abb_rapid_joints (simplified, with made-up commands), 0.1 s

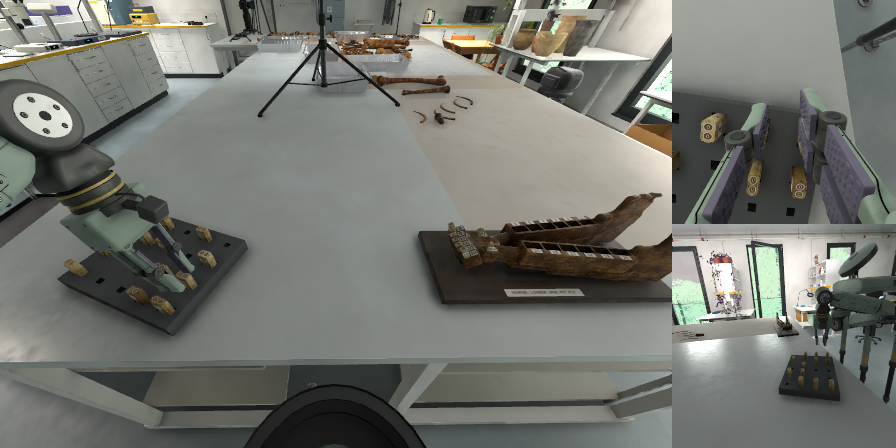R joints -107 107 68 109 51 106 91, 484 261 115, -7 -24 -97, -97 22 2, 26. Torso joints 617. Base. Head -1 43. Camera 239 -1 451, 73 -1 -68, -1 -100 0
MoveAbsJ [-107.5,106.9,68.0,109.0,51.4,106.0,91.1], v10, fine, tool0;
g_MoveTo 26.2;
Set_torso [617.0];
Set_base [0.0,0.0,0.0];
Set_head [-0.5,43.0];

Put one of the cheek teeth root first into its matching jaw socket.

MoveAbsJ [-109.6,107.8,71.4,106.0,54.4,106.1,105.1], v300, fine, tool0;
